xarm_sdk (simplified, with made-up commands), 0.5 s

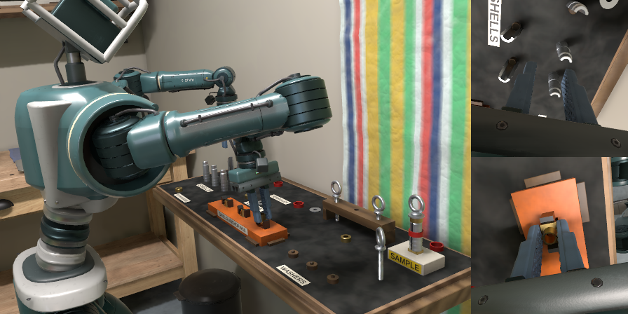R 373 -125 64, 5 -15 -99, -100 1 -6, 18. L 514 287 144, 1 0 -100, 100 -1 1, 30. Base. Camera -151 -1025 484, 44 86 -25, 88 -48 -8
right.set_servo_cartesian([373.1, -125.2, 63.7, -176.8, -8.5, -90.9])
right.set_gripper_position(137)
left.set_servo_cartesian([514.4, 287.5, 144.2, 179.6, -0.2, 89.5])
left.set_gripper_position(229)
base.move(0.0, 0.0, 0.0)

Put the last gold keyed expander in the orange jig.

right.set_servo_cartesian([371.3, -125.2, 52.9, -176.1, -7.5, -91.0])
right.set_gripper_position(114)
left.set_servo_cartesian([514.4, 287.6, 144.1, 179.6, -0.2, 89.5])
base.move(-0.2, 0.3, 0.0)
